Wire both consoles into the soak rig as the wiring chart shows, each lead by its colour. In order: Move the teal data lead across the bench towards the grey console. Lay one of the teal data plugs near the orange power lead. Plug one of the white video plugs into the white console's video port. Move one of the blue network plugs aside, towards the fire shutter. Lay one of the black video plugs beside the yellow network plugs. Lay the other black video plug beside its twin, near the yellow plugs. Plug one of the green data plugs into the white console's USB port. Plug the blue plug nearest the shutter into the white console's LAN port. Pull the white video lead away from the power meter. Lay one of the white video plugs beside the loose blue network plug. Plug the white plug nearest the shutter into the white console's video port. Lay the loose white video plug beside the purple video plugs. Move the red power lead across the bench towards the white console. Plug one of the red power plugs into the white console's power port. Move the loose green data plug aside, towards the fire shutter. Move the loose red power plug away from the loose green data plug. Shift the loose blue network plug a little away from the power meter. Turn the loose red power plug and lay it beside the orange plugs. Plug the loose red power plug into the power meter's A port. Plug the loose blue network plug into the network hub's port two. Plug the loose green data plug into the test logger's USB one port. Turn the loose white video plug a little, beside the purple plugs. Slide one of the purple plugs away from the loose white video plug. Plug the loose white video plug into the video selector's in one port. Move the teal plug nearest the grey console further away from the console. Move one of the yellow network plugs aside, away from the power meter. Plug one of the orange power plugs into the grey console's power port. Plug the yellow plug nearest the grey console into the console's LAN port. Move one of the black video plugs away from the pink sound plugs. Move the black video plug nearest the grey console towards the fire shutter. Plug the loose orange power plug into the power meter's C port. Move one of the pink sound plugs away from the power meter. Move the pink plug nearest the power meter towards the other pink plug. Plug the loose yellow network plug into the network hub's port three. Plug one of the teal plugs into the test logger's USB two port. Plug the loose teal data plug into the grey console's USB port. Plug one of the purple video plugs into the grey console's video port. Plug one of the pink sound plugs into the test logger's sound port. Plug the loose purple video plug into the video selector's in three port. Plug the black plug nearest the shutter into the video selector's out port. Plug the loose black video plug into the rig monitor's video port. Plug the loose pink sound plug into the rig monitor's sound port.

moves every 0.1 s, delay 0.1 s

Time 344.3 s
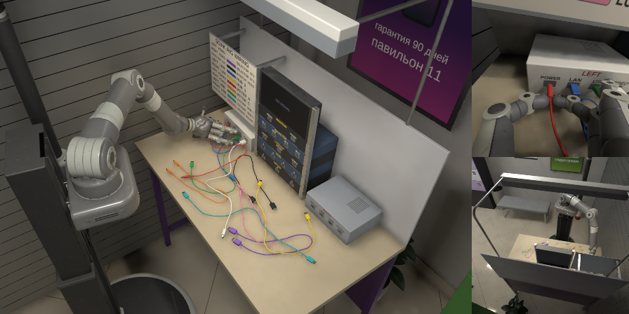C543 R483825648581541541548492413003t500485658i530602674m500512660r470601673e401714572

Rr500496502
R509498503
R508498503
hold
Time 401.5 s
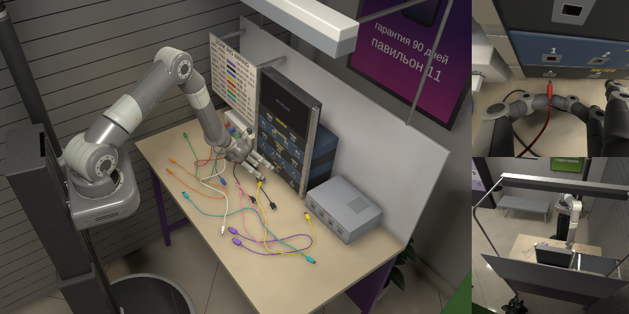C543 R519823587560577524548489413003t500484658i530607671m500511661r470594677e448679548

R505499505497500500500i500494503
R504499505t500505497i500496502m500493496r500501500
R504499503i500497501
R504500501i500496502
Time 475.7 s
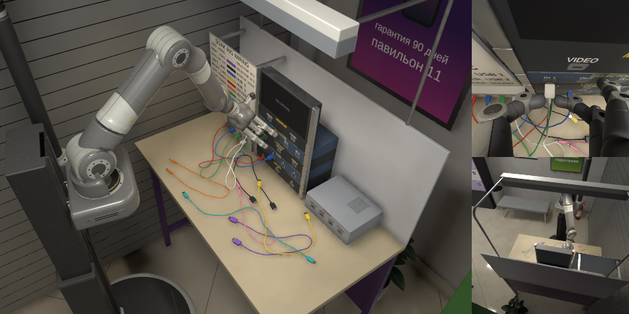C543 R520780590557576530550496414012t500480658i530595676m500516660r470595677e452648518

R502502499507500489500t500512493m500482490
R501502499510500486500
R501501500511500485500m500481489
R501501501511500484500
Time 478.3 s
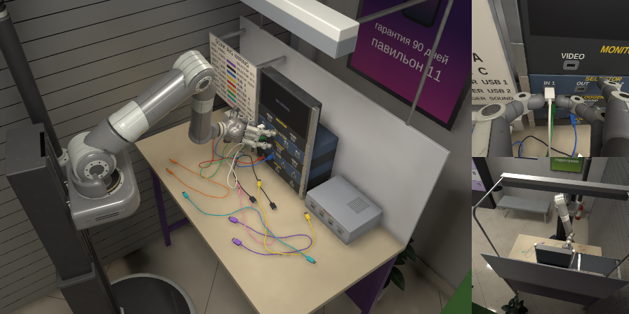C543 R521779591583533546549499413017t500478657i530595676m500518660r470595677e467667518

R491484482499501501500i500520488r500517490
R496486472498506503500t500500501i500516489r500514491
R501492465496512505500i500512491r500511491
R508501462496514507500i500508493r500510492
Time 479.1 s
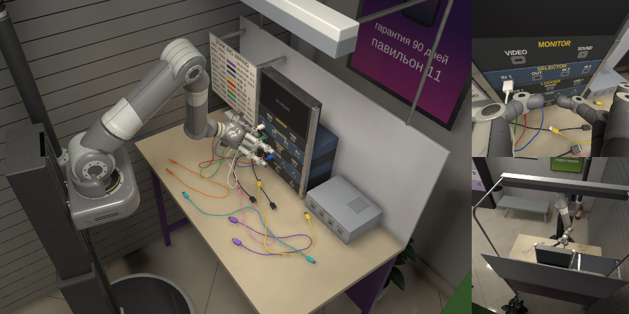C543 R523776565586547522526498403019t500477658i530622659m500520660r470623658e462653509

R519516457498515508500i500504497e506501488
R519516457498515509500
R519516458498515510500i500502498
R519515459498515510500
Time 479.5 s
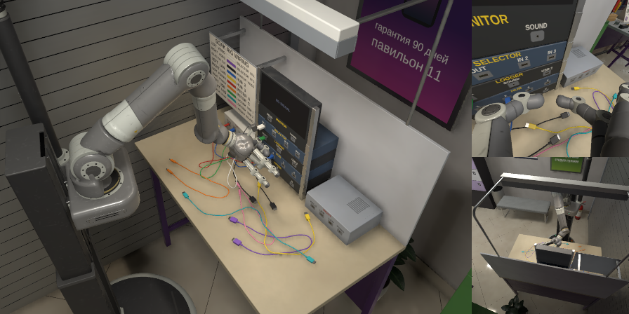C543 R532783545582558501504496400019t500477658i530624657m500520660r470624657e465654504

R518515460499515510500
R518514462500515510500e508505487
R518513463501515510500e509506486
R518513462501515510500e510508485
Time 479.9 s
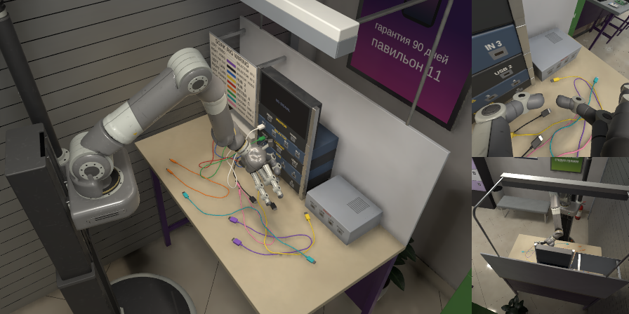C543 R540790526570569483482494402019t500477658i530625657m500520660r470624657e468655498

R518515460501516509500e512511482
R519516458502515509500e513513480
R521516456503514509500
R521516455503514508500
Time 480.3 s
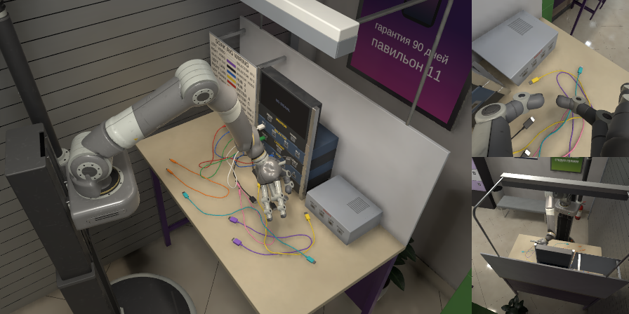C543 R547797509554579470460492408019t500477658i530625657m500520660r470624657e473660491

R520516455504513508500
R520516456504513508500
R520517456504513507500e514526466
R519521458505513507500
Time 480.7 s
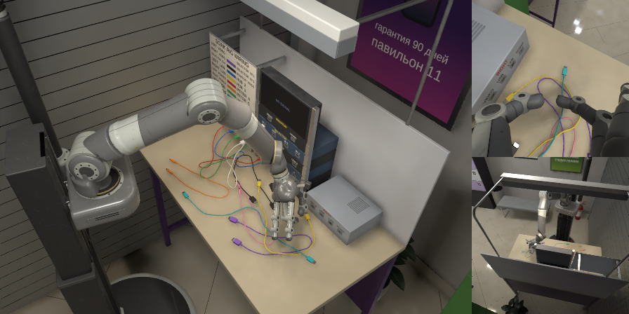C543 R556805488537586465443491418019t500477658i530625657m500520660r470624657e479668479

R518524459506514507500
R516528465504511505500
R512530472503506503500
R507529483
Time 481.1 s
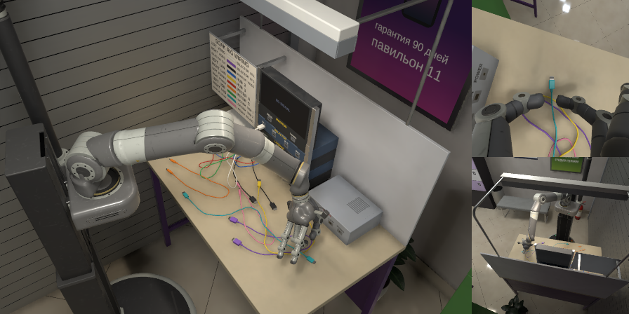C543 R564816471520592466429490430019t500477658i530625657m500520660r470624657e485684466

R504524492
R501513498500500499500
R500503500
hold
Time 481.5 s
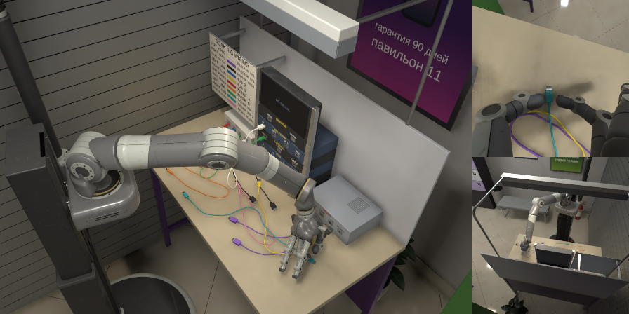C543 R566826466518593467428490432019t500477658i530625657m500520660r470624657e487693464

hold
R499504500499499499500
R498508500499498499500
R498513501499498500500
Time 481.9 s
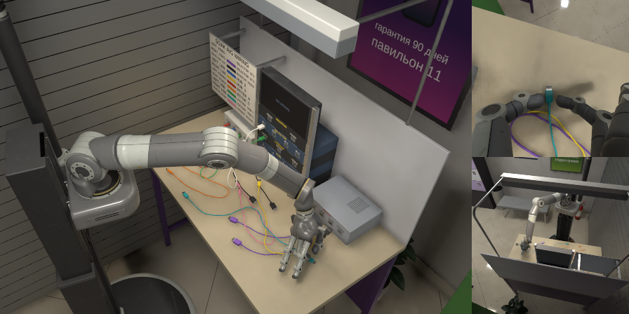C543 R566826466520592467428490431019t500477658i530625657m500520660r470624657e487693464

R500514500
R500512500
R500507500
R500503500
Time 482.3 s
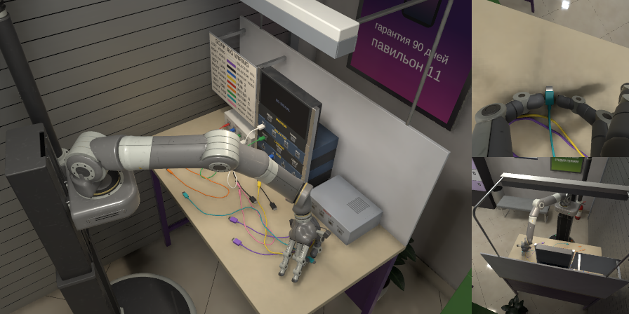C543 R565832466520592466429490430019t500477658i530625657m500520660r470624657e488697465

hold
hold
R499502500t500504501m500496501
hold
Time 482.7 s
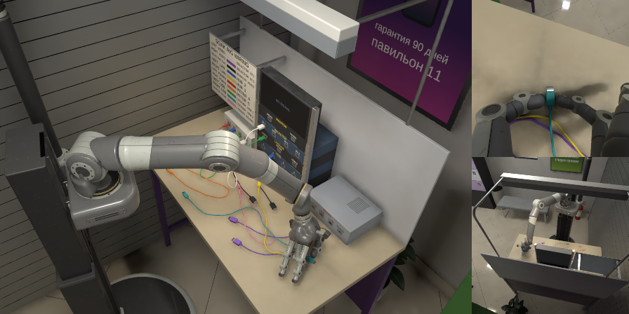C543 R566832466520592466429490430018t500478657i530625657m500520660r470624657e488697465

Rm500495500
Rt500503501m500494500
Rt500499500m500499499
Rt500500499i500497502m500496497r500498502
Rt500501499i500493506m500495497r500493506
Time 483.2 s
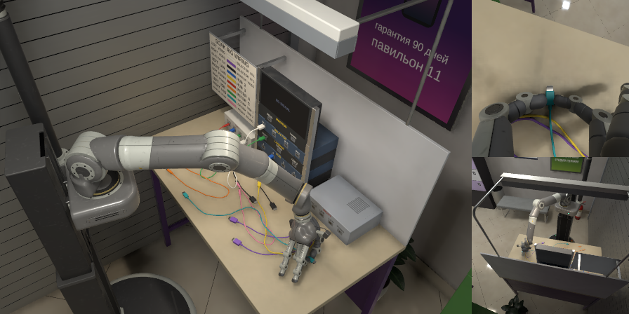C543 R565832466520592466429490430011t500482658i530625657m500516661r470624657e488697465

Rt500502499i500493506r500493506
Ri500492506r500492506
Ri500492506r500492506
Ri500492506r500492506
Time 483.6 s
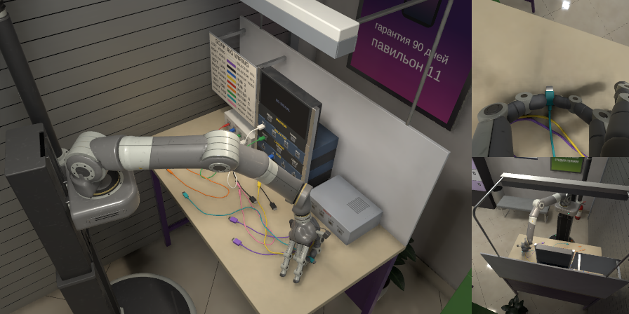C543 R565833466520592466429490430010t500481657i530617663m500515660r470617663e488697465

Rt500503499i500492505r500492505
hold
R499495500i500497501r500494504
R497483500501501499500i500502499
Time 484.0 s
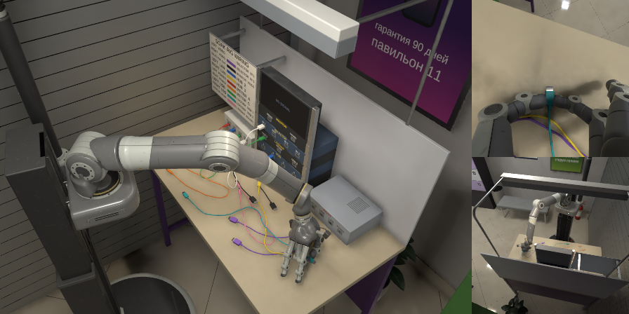C543 R565832466520592466429489430009t500482657i530607670m500514659r470613666e488698465

R494469500501502499500t500503499i500503498m500496499r500498501
R489459501500502500500i500501499m500495498r500499501
R486455502500503500500t500504498i500497502m500494497r500497502
R483454503500503500500t500505498i500496503m500492497r500495503
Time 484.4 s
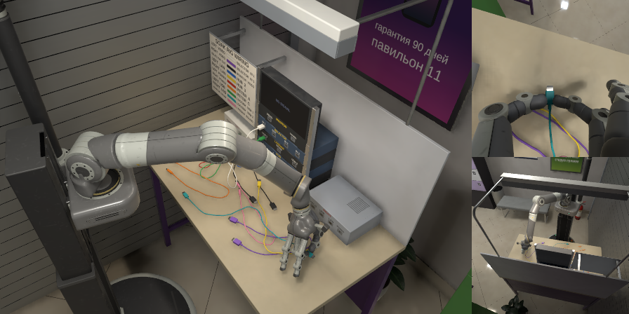C543 R562820466520592466428490432009t500482657i530608669m500514660r470609669e485686464

R481454503500503501500i500496503m500492496
R479454504500503501500t500506497i500496502m500491495r500496502
R478455504500503501500t500507497i500496502m500490495r500496502
R477455504500503501500i500496502m500489494r500495502
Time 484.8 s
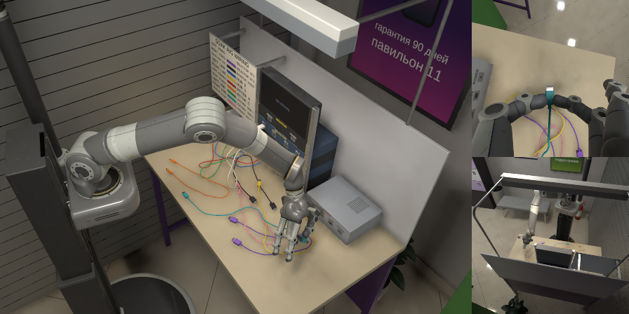C543 R554800467519592465425491435008t500482658i530604672m500514660r470604672e477666464

R476456504500503501500t500508496i500496502m500488494r500495502e475465497
R475456503500503502500i500495502r500495502e474467497
R474457502500503502500e472467499
R474458501i500497502r500497502e470468500
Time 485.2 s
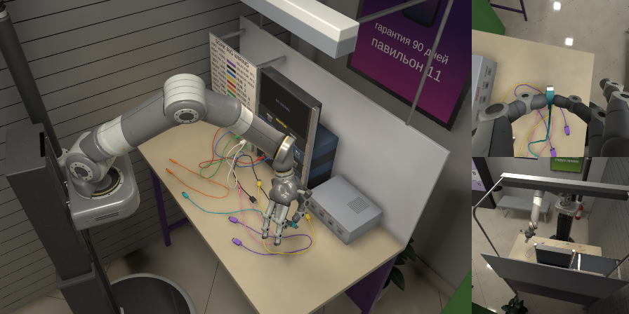C543 R544781469518592465422491438008t500483658i530599674m500514661r470598674e466650463

R473459499500502501500e467469500
R471459496500503501500e465470500
R470461490500503501500e463473499
R470465483500503501500
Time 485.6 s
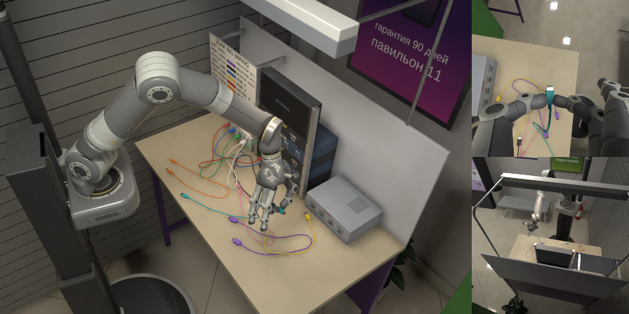C543 R532762469517592464420491440008t500483658i530596676m500514661r470595676e450635463

R472476473500503502500
R476490462500503502500
R484505457500503501500
R491518457t500506496i500499500m500490494r500499500
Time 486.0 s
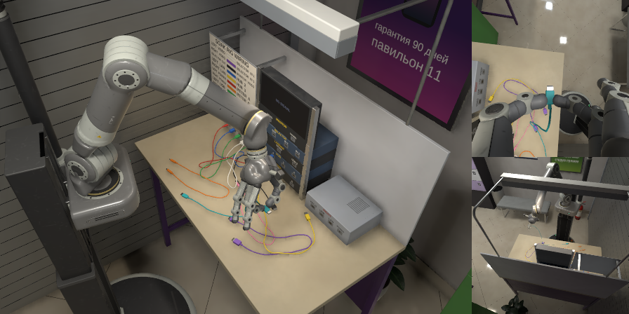C543 R519752457515592464418491443008t500483658i530596676m500514661r470595676e435626462

R497529462t500504497m500493496
R503535467500499501500m500494497
R507538471500497500500t500505497m500492496
R510541476499495499500m500491496r500501500
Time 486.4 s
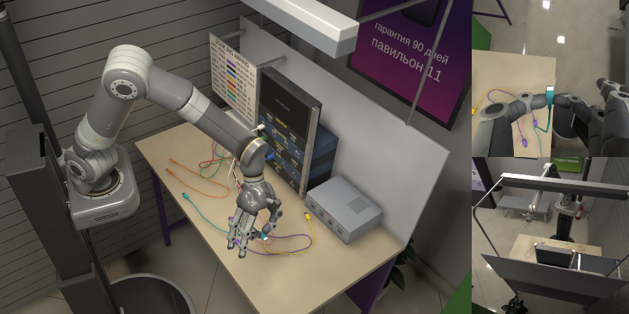C543 R518763440513592464418490444008t500483658i530595676m500514661r470594676e439630455

R513543481499492499500t500506497m500490495e528525481
R518544485500489500500t500507496m500489494e527527481
R520541489500486499500m500488493e525527484
R521537494500483499500e522526486
